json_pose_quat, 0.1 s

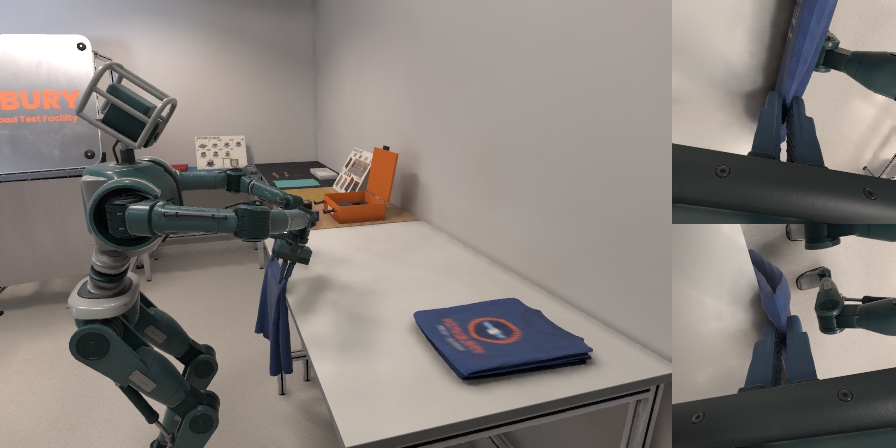R 440 -108 34, -35 1 -94, -94 0 35, 7. L 447 98 32, -34 0 -94, -94 0 34, 7. Base. Camera 252 -1347 581, 27 92 -28, 96 -28 -1
{"right": {"position": [0.440, -0.108, 0.034], "rotation": [0.123, 0.694, -0.697, -0.130], "gripper": 0.007}, "left": {"position": [0.447, 0.098, 0.032], "rotation": [0.124, 0.696, -0.696, -0.124], "gripper": 0.007}, "base": [0.000, 0.000, 0.000]}

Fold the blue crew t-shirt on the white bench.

{"right": {"position": [0.452, -0.108, 0.033], "rotation": [0.132, 0.693, -0.696, -0.134], "gripper": 0.004}, "left": {"position": [0.458, 0.099, 0.032], "rotation": [0.132, 0.695, -0.694, -0.133], "gripper": 0.006}}
